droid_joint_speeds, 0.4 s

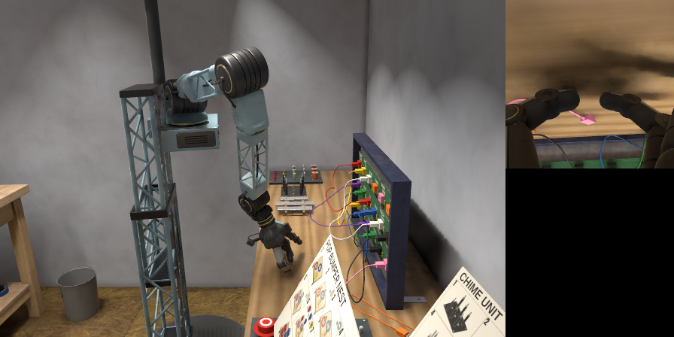R joints 68 74 14 130 -13 -38 -129, 397 -297 20, 42 -6 -90, 26 96 6, 24, tips 0 -25 158, 30 119 162, 0 22 160, -30 123 158. Torso joints 810. Base. Camera 187 -1568 753, 7 96 -28, 100 -9 -5

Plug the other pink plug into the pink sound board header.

[-0.03, -0.03, 0.02, -0.01, 0.06, 0.01, 0.03, 0.81, 0.000, 0.000, 0.000, 0.000, 0.011, -0.009, 0.000, 0.000, 0.000, 0.000, 0.000, 0.000, 0.000, 0.000, 0.000, 0.000]
